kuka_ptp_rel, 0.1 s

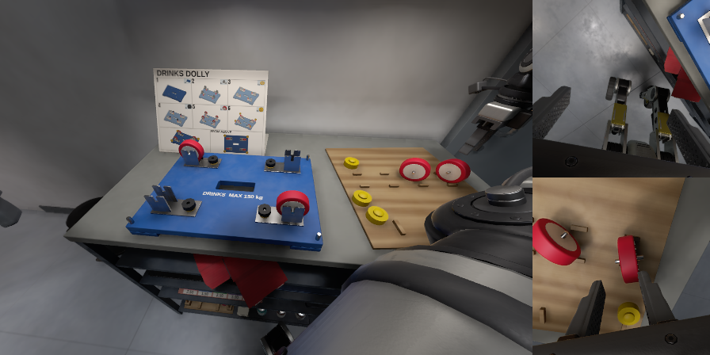R joints 47 110 -61 51 109 -89 -46, 141 -754 993, 0 1 -100, -17 -99 -1, 38. L joints 120 48 -89 112 118 -103 68, 359 179 1108, 0 0 -100, 0 -100 0, 110. Torso joints 380. Base. Head -34 42. Camera 110 -47 1260, 62 -42 -67, -56 -83 0

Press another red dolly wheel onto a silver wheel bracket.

R: PTP_REL {A1 0.38, A2 -0.46, A3 -0.77, A4 -0.97, A5 0.36, A6 0.44, A7 -0.17}
